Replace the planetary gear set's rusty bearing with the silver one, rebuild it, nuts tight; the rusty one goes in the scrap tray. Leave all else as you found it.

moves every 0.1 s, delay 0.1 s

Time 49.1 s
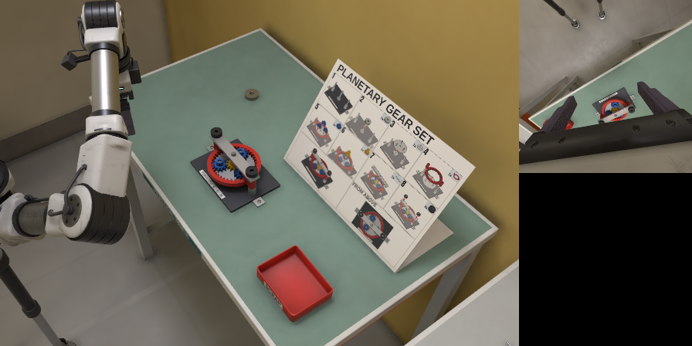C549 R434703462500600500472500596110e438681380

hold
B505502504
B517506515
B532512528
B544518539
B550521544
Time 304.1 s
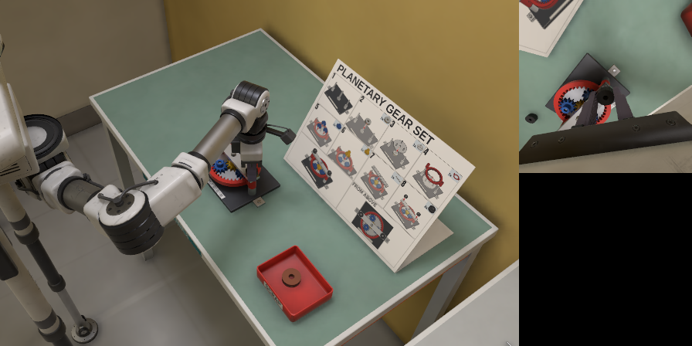C549 R501750460500600500491500400028e449695386

R499500500501556500500e500503499
R499500500501550500500
R499500500501544500500e499500499
R499500500501541500500e501507497
R499500500501541500500
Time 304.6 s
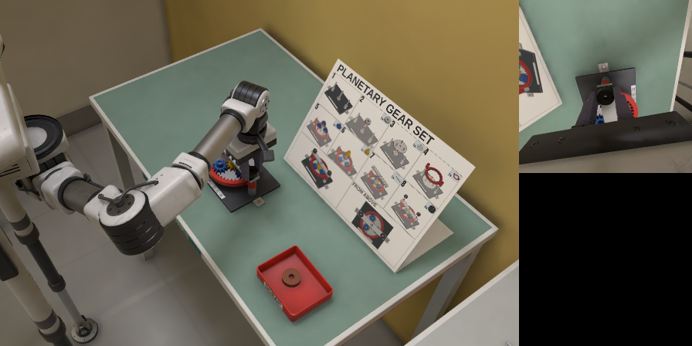C549 R500750460500600500418500443029e449695386

R500500499500541500500
R500500499500539500500
R500500499500525501500
R500500499500511500500
hold
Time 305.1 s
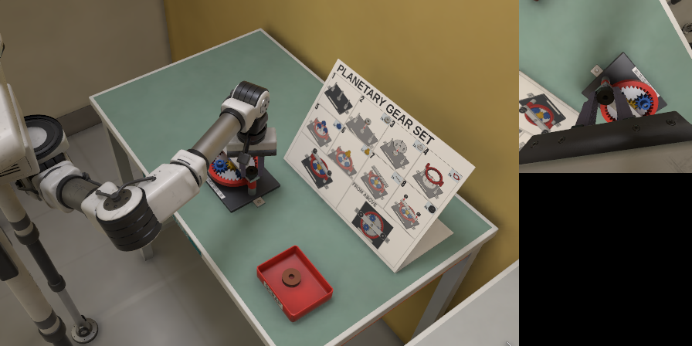C549 R501750460500600500400500495029e448693387

R499500500500502500500
hold
R500500500500501500513
hold
hold
hold
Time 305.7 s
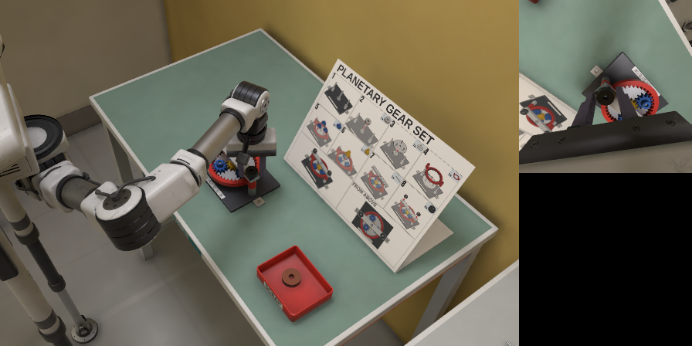C549 R500750460500600500400500497042e448693387

hold
hold
R499491500
R499482501500499500500
R498479506500493500500
R496483512500484500500e507500507
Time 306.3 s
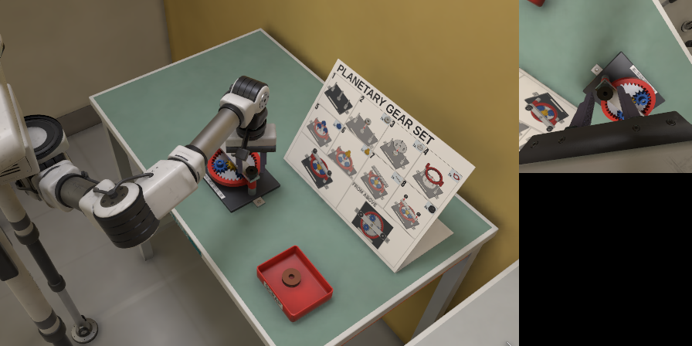C549 R500746461500600500400500496042e448691387

R494491523500470500500e514507511
R491499532500458500500e520512516
R489506539500451500500
R488509541500448500500
R488510541500447500500
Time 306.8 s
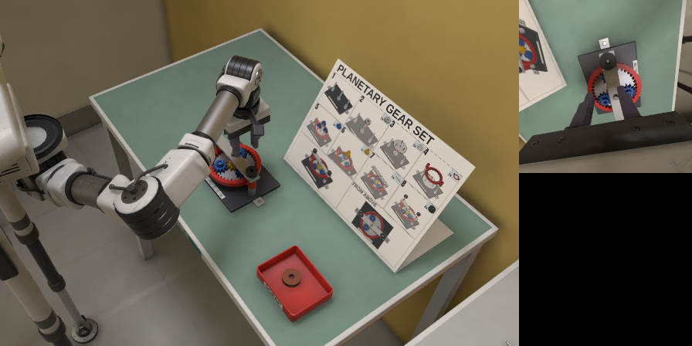C549 R496744475500600500423500436042e455694394

R488510541500447500500
R488510541500448500500
R488510541500448500500
R488510541501447500500
R488511541501447500500
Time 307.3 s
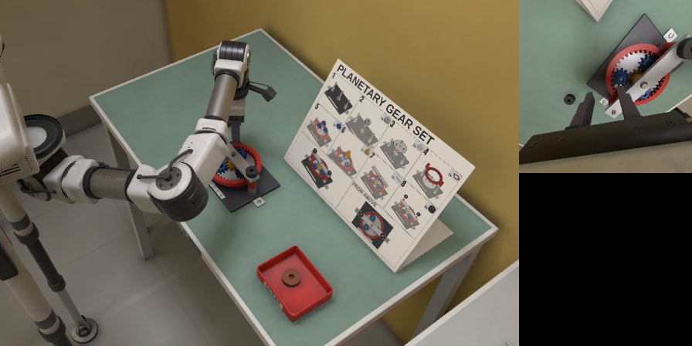C549 R490749497500600500506500400042e467702409

R488512541501447499500e516518535
R488514540500447499500e514518536
R488519540500448500500
R489524537500452500500
R492525527501466500500
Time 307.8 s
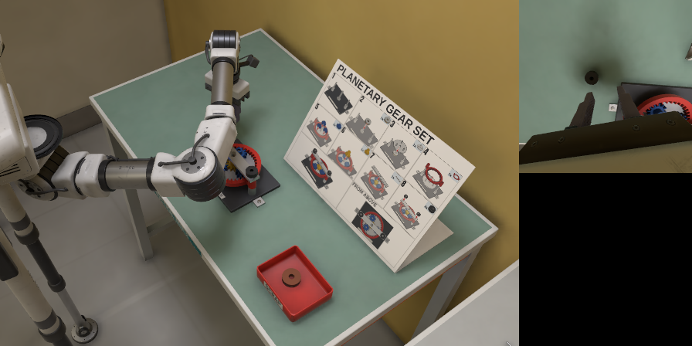C549 R484757518499600500584500446042e475710427

R496523515501481500500
R499514505501492500500
hold
R500500500
hold
R500501500
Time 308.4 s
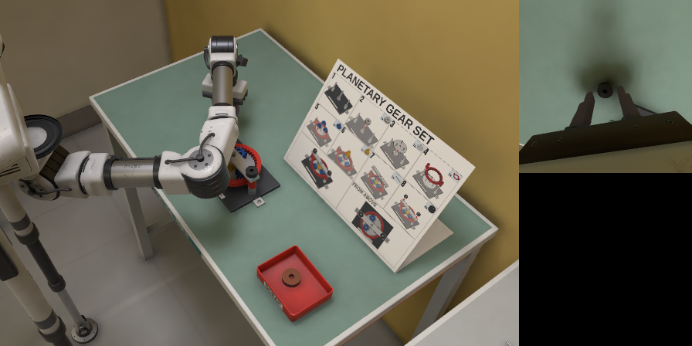C549 R482765523499600500595501469042e476716434

R500505501
R500510501
R500513501
R499512500
R499507500
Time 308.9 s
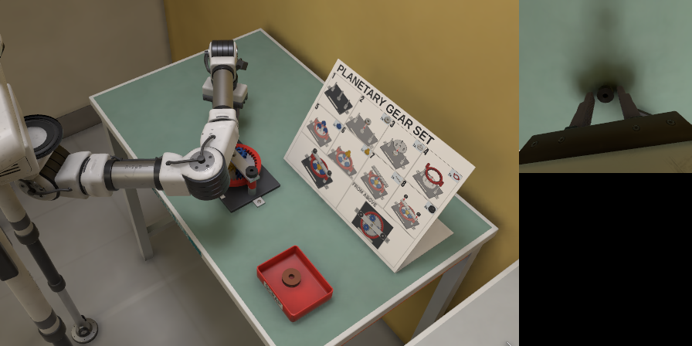C549 R482769524500600500595501469042e477718434

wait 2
R501500500500500500460
R501500500500500500460
R500500500500500500460
R500500500500500500461
hold
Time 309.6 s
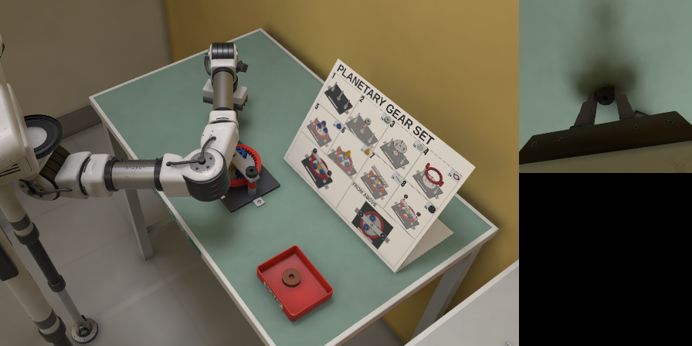C549 R482770524499600500595501469029e477719434

R500500500
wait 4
R500489498500495500500
R499479495500487500500
R498473489500471499500
R498475484500456499500
